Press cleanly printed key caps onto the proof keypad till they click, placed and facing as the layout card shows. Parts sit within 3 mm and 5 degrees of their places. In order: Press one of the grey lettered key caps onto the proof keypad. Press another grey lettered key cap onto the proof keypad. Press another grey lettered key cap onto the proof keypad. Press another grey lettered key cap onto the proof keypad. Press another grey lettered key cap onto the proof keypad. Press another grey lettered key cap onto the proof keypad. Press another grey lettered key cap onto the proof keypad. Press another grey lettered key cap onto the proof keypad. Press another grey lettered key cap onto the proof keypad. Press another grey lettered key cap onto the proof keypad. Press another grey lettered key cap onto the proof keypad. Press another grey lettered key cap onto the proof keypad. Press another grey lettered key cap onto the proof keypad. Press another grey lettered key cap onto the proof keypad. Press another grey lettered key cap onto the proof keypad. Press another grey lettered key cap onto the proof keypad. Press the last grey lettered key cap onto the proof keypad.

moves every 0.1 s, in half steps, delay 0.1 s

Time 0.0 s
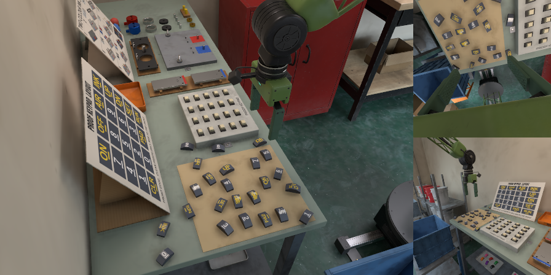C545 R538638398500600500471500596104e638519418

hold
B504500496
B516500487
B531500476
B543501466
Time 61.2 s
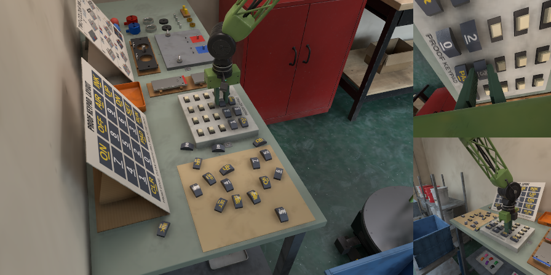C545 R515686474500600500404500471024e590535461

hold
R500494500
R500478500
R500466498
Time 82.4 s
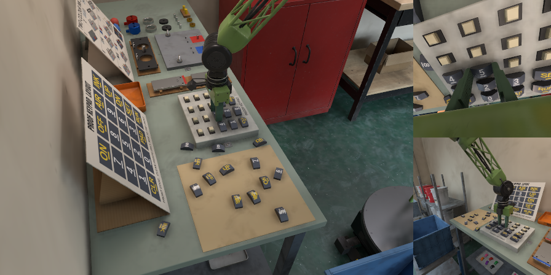C545 R511685457500600500471500596040e588537450

R500506500
R500496500
R500494500
hold
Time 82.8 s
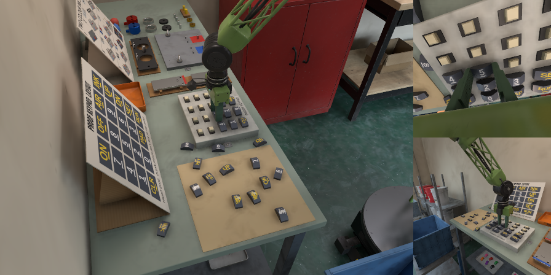C545 R511685457500600500471500596040e588536450

hold
R500500500
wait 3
R500500500500500500510
R500500500500500500506
hold
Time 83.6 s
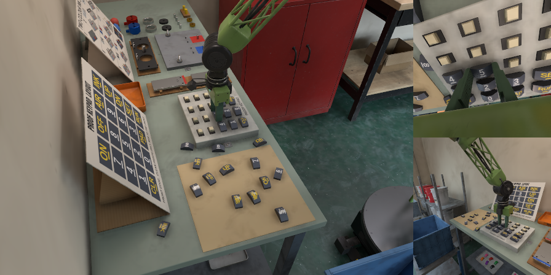C545 R511685457500600500471500596040e588536449

hold
R500494500
R500478500
R500464498
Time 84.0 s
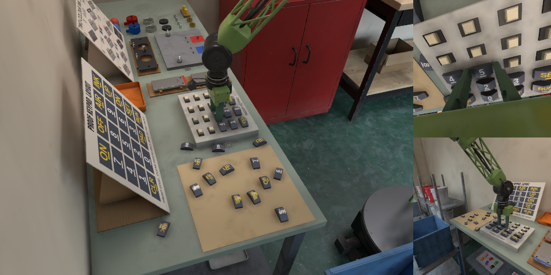C545 R511685457500600500471500596046e588536450

R505464494
R514474481500506500500
R532486457500514500500
R553492433500522500500
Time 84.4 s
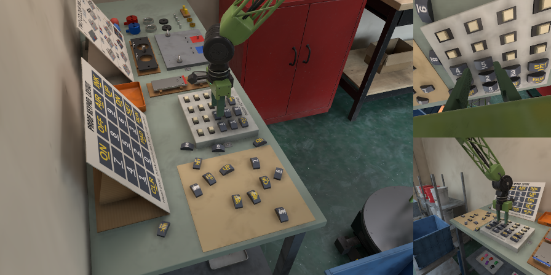C545 R512678455500600500473500596046e592531448

R571498410500528500500
R580500399500532500500
R582502395498534500500
R582508395498534498500
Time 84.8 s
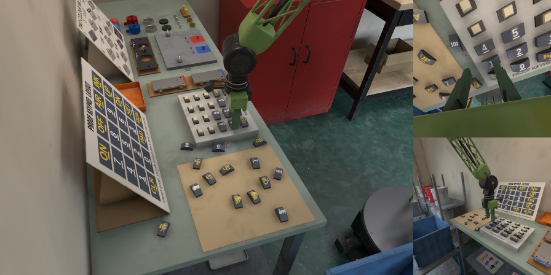C545 R526677437499600501493499600046e598523436

R582518395500534498500
R580528395500532498500
R578536401498530500500
R568536414498528500500
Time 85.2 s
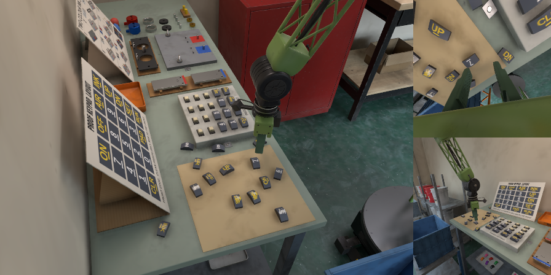C545 R544681414500600501519500598046e603518421

R548526438500520498500
R527516464500512498500
R511508485
hold
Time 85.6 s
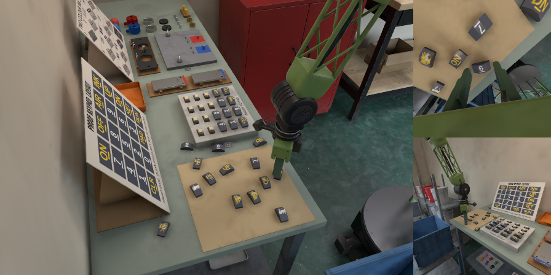C545 R555687400500600500534500594046e604519410

hold
hold
R500508500
R500518500
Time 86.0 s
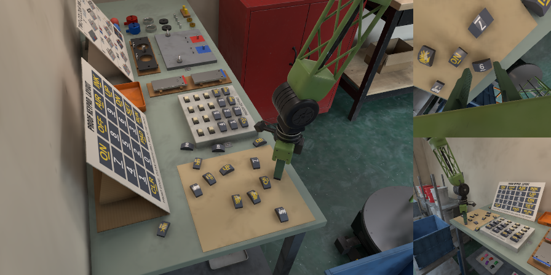C545 R556687399500600500534500594046e604519409

R500524500
R500522500
R500516500
R500508500500500500484
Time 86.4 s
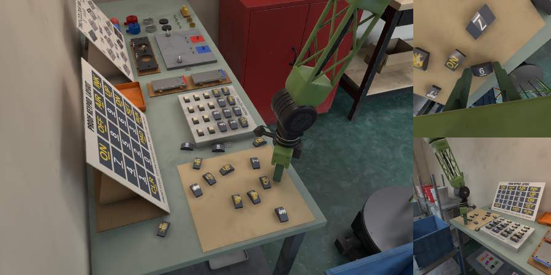C545 R556692399500600500534500594046e601523409

hold
hold
hold
R498498502
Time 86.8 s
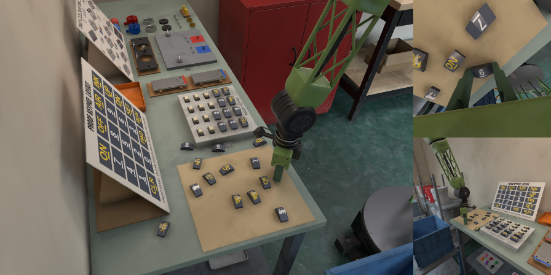C545 R556693399500600500534500594040e600523409

R491480513500496500500
R479458530500492502500
R460440559500486502500
R444438583500480500500
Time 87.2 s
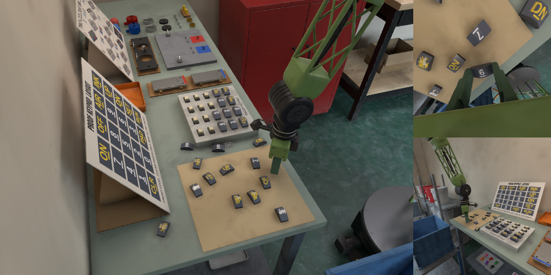C545 R552686404499600500530500595040e602520412

R435452596500476498500
R432468600500474500500
R430486600500474500500
R430496600500474500500
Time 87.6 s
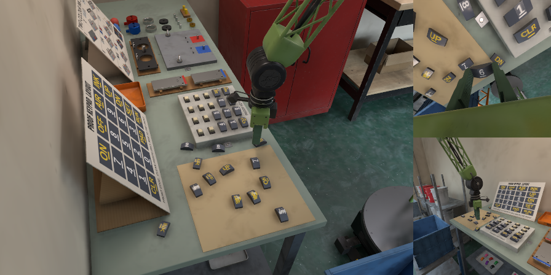C545 R538677425500600500512500599040e603517427

R430500600502474500500
R432502602502474502500
R432504602500474502500
R430506600500476502500
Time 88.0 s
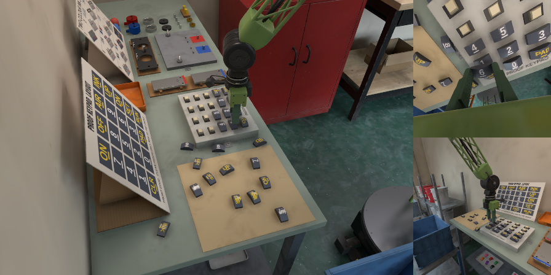C545 R523677447500600500492500600040e597524442

R433510596502476500500
R439512589502478500500
R456512566500484502500
R472508544500490502500
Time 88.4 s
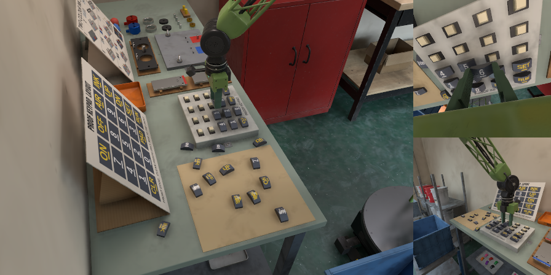C545 R509679467501600500475500597040e591533455

R486502519502494500500
hold
hold
hold
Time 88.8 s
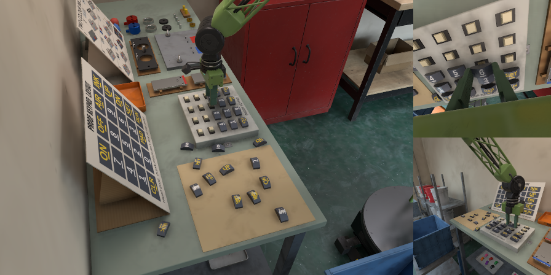C545 R507680471500600500471500596040e589537458

R500510500
R500520500
R500524500
R500520500
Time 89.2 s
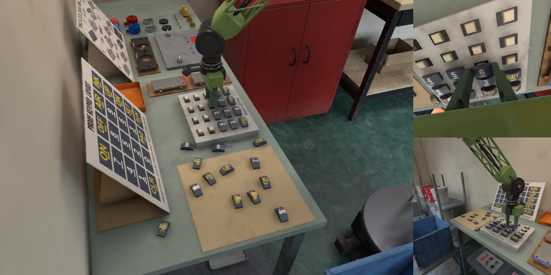C545 R507682471500600500471500596040e588538458

R500518500
R500518500
R500516500
hold
